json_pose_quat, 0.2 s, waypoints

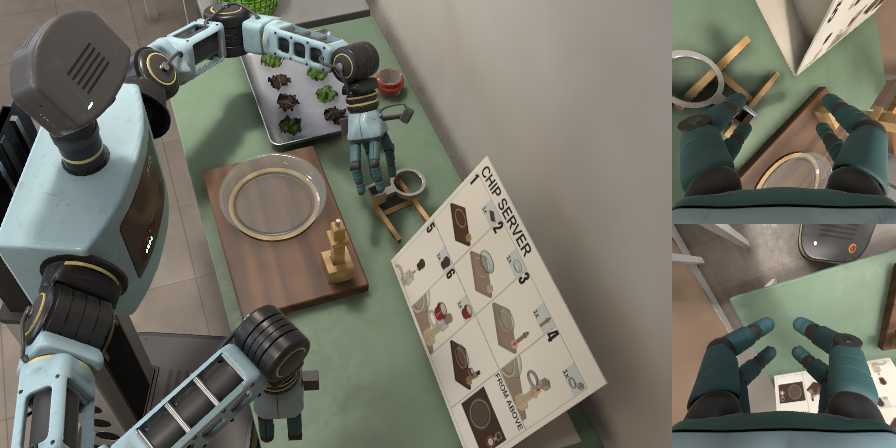R 362 -299 201, 0 0 -100, -12 99 0, 18, tips 19 -17 131, 19 17 131, -19 17 131, -19 -17 131. L 484 204 114, 23 -57 -79, -25 -82 52, 77, tips 19 47 131, 19 -47 131, -19 -47 131, -19 47 131. Base. Camera 455 -683 1200, -3 58 -81, 100 6 1
{"right": {"position": [0.362, -0.299, 0.201], "rotation": [0.000, 0.059, -0.998, -0.002], "gripper": 0.018, "thumb": [0.019, -0.017, 0.131], "index": [0.019, 0.017, 0.131], "middle": [-0.019, 0.017, 0.131], "ring": [-0.019, -0.017, 0.131]}, "left": {"position": [0.484, 0.204, 0.114], "rotation": [0.290, 0.941, -0.087, 0.151], "gripper": 0.077, "thumb": [0.019, 0.047, 0.131], "index": [0.019, -0.047, 0.131], "middle": [-0.019, -0.047, 0.131], "ring": [-0.019, 0.047, 0.131]}, "base": [0.000, 0.000, 0.000]}

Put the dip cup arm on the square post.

{"right": {"position": [0.361, -0.299, 0.201], "rotation": [0.000, 0.059, -0.998, -0.003], "thumb": [0.019, -0.018, 0.130], "ring": [-0.019, -0.016, 0.131]}, "left": {"position": [0.506, 0.227, 0.104], "rotation": [0.203, 0.976, 0.034, 0.074], "gripper": 0.078}}
